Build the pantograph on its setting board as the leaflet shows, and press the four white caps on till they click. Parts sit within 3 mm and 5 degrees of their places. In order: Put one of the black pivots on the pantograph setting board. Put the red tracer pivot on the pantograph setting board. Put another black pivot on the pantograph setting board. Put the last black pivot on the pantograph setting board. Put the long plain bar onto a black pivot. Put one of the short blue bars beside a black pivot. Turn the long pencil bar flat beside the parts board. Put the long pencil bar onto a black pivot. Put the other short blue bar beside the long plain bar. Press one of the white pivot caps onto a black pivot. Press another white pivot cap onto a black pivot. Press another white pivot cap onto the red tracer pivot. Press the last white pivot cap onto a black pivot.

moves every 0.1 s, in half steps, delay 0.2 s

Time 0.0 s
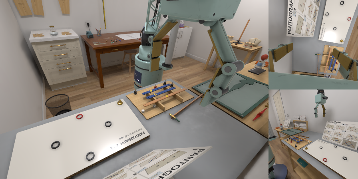C535 R532545320500600500447500585176e534428434

hold
R498500501
R496500499 B500500501
R491500499500502500500 B499500503
R487500498 B499500504
R483500500500502500500 B499500505
R477500500500502500500 B499500506
R475500500500504500500 B498500507
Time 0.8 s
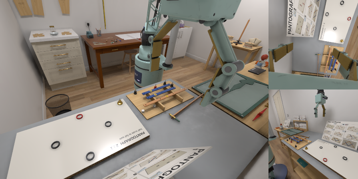C535 R531545320500600500447500585176e534428434

R472500499 B498500509
R468500500500504500500 B498500510
R462502500500504500500 B498500511
R458500500500504500500 B497500512
R455500499500506500500 B497500514
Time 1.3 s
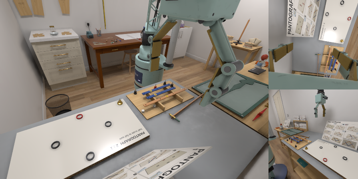C535 R531545320500600500447500585176e534428434

R451500500501506502500 B497500515
R447500499501506502500 B496500515
R447500499500506500500 B496501516
R441500499498508501500 B496501517
R438500498499508503500 B496500518
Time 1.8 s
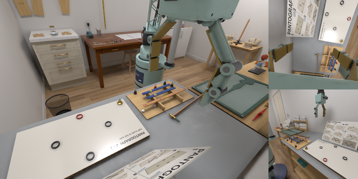C535 R531545320501600500447500585176e535429434

R435498501501508502500 B496500519
R434500499500508500500 B495501520
R429502501500508500500 B495501521
R429500501501508502500 B495501522
R424500501499508503500 B495501522
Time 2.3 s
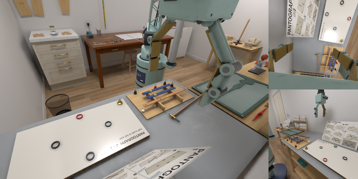C535 R531545320501600500447500585176e536429434

R423500499499510503500 B495501523
R420498502500510500500 B495501523
R422500500500510500500 B495501524
R417500503501510502500 B494501524
R417500503499510503500 B494501524
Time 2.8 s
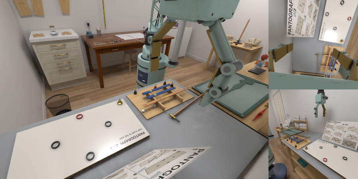C535 R531545320501600500448500585176e538430434

R414502502499508503500 B494502525
R414500502501508502500 B495502525
R414500502501510502500 B494502525
R412500503500512500500 B494502525
R414500502500510500500 B494502526
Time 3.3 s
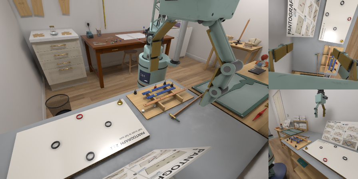C535 R531545320500600500447500585176e540431434

R411502501501510502500 B495502526
R414502502499510503500 B495502525
R415500504499510503500 B494502525
R413498507501510502500 B494503525
R414500502501510502500 B495503525
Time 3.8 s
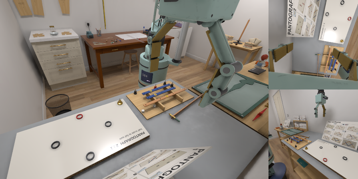C535 R531545320501600500447500585176e541432434

R416502502501510502500 B495502524
R417498505498510501500 B495503524
R419500505498510501500 B495503523
R421500504501508502500 B495502523
R421498504501508502500 B496503522
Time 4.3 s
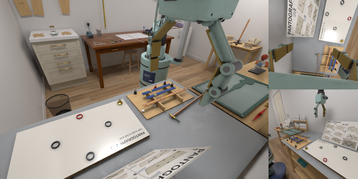C535 R532545320501600500447501585176e543433435

R427502502501508502500 B496503522
R427502504501508502500 B496502521
R428500506498508501500 B496503520
R433500502498508501500 B496503520
R436500503501508502500 B496502519
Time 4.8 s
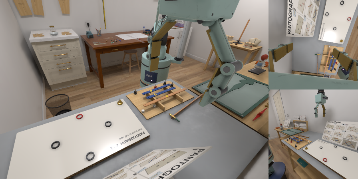C535 R531545320501600500447500585176e545434434

R437500503501508502500 B497502518
R442502503501506502500 B497503517
R444500504500506500500 B497503516
R448500503498506501500 B497502515
R450500502499506503500 B498502514
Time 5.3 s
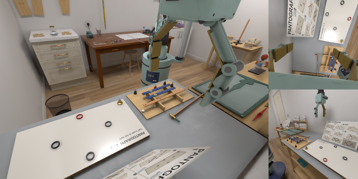C535 R532545320501600500447500585176e546435434

R457498504501506502500 B498502513
R462502500 B498501512
R461500503500504500500 B498501510
R466500501 B499502509
R473500503500504500500 B499502508
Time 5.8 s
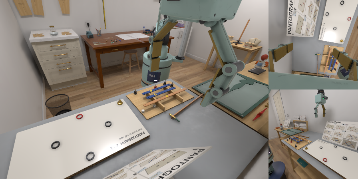C535 R532545320500600500447500585176e547436434

R477500502 B498501507
R477498502 B499500506
R485498499498502501500 B500501504
R491502499 B500501503
R494500502
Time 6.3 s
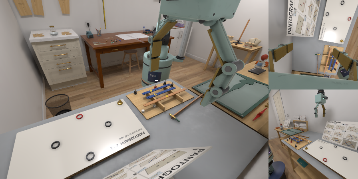C535 R532545320500600500447500585176e547436434

hold
hold
hold
R497506510500500500460
R495512521500500500460
R488520540500500500460
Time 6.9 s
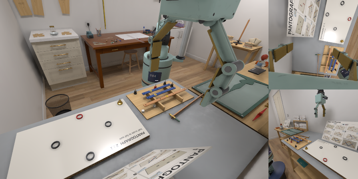C535 R532545320500600500447500585176e547435435

R485530556500500500460
R479538575500500500460
R477544586502500499460
R476546591503500501460
R476548591503500501460
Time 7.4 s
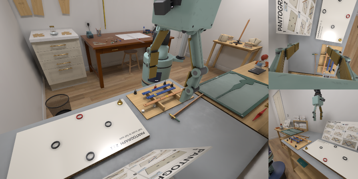C535 R528553335500600499447501585120e546427446

R475546593503500501460
R474546591502500499460
R477548593502500499460
R475546593
R476548591
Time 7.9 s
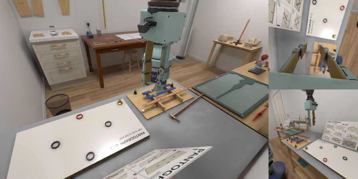C535 R521567359500600499447501585048e543419460

R476548591
R474548591
R474548591
R476548591
R476550591
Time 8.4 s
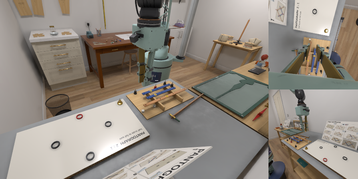C535 R515580384501600498447502585029e540415469

R477550586
R479552579
R482550565
R488548551
R492540532
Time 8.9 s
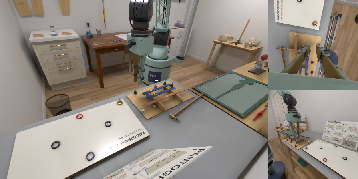C535 R509594407501600498447502585029e534414472

R496532518
R499520509
R499512503
hold
hold
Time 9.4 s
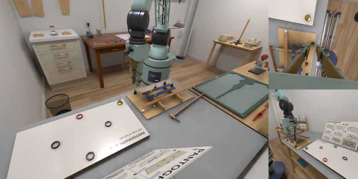C535 R507603413501600499447501585029e531417469

hold
hold
hold
R501512497
R501524497
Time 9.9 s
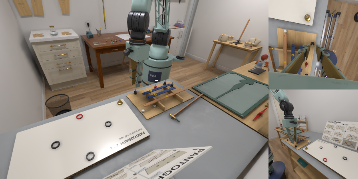C535 R507603413500600500447500585030e531417468

R501540496
R501546496
R501544496
R499534498
R500522500
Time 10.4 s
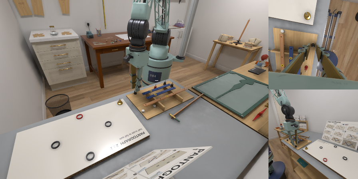C535 R507613412500600500447500585029e528422460

R500514500
hold
hold
hold
R500500500500500500470
hold
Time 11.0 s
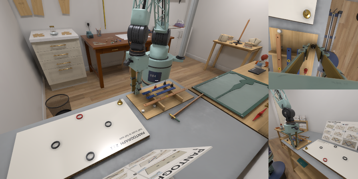C535 R507616412500600500447500585030e527424457

hold
hold
hold
hold
hold
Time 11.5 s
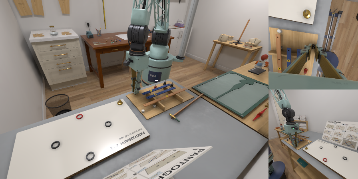C535 R507616412500600500447500585014e527424457

hold
R500488500
R499476498
R495456493
R487444486
R469442466
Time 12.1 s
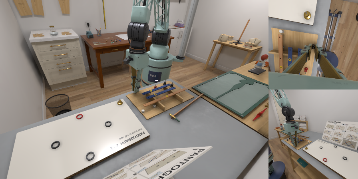C535 R507611412500600499447500585014e528421461

R451454443
R437470427
R430484420
R429496417
R429500417
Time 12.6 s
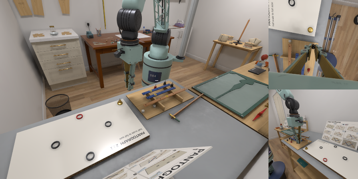C535 R494600397501600501447500585014e525422461

R426502415
R427504417
R427504417
R427502417
R427502417
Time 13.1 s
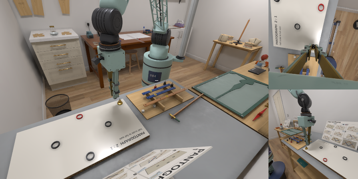C535 R475600375502600502447499585014e514433449

R429502417
R429504417
R429504417
R427504417
R427502417
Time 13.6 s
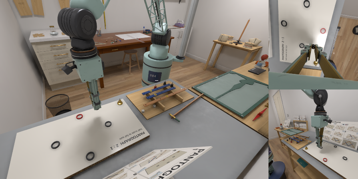C535 R456600353502600502447499585014e503448436

R429504417
R429504417
R430508419
R433512424
R443518433
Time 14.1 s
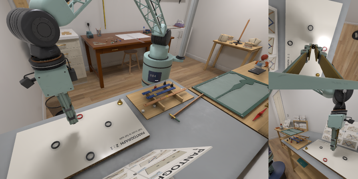C535 R437600331502600502447499585014e492469423

R453522444
R467524461
R479526476
R490520489
R496514495
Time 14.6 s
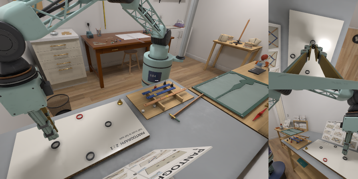C535 R426604319501600501447500585014e485488414

hold
hold
R500502500
hold
hold
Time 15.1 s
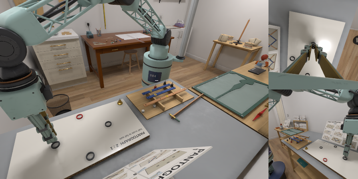C535 R425606318500600500447500585014e485488414

hold
R500508500
R500516500
R499522498
R499524498
R500524500
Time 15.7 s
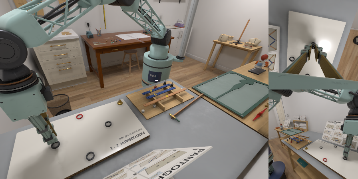C535 R425609318500600500447500585014e484490414

R500522500
R500512500
R500508500
hold
hold
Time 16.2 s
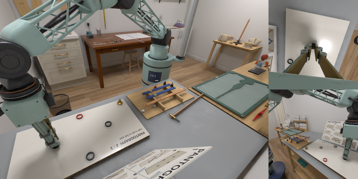C535 R425614318500600500447500585014e484492413

R500502500500500500515
hold
hold
hold
hold
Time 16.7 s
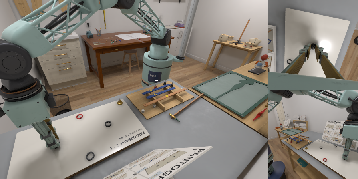C535 R425614318500600500447500585029e484492413

hold
R500488500
R500476500
R500458500
R503450501
R515450514500496500500
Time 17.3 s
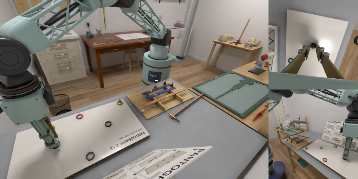C535 R425609318500600500447500585029e485489414

R531458527500490500500
R550470546502484499500
R565482560502480499500
R575490569502476499500
R578492573502474499500
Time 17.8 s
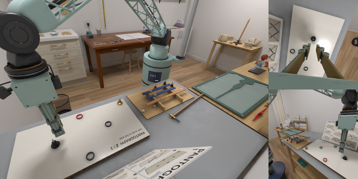C535 R435600327500600499438500578029e492471421

R579498574504474499500
R577498575504474499500
R576498573503476497500
R578498573505476496500
R578498573505474496500
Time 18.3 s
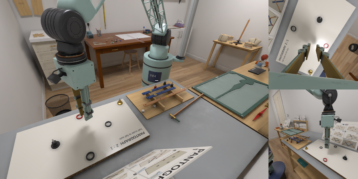C535 R456599347498600498421500561029e505449434

R578500573506474498500
R576498573504476499500
R577500571503474497500
R576500573505474496500
R578500573505474496500
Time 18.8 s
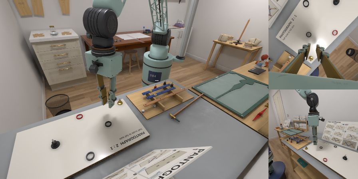C535 R477599366498600498409499541029e517435446

R580500572505476496500
R576498573503476497500
R575500571503474497500
R578500573505474496500
R577500571506476498500
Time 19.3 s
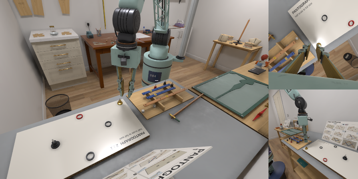C535 R498599386499600498402499518029e528424457

R578500573504474499500
R578498573503474497500
R576500573503476497500
R577500571505476496500
R577500571505474496500
